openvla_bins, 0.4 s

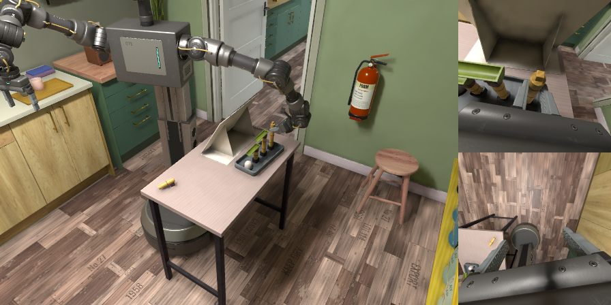R -819 -188 1305, 2 80 60, -96 -15 23, 110. L 248 -132 1825, -62 19 77, 63 -47 62, 23. Base. Camera 1134, -1 -80 -60

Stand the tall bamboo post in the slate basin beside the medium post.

128 128 128 128 128 128 255 128 121 123 128 127 127 84 128 128 128
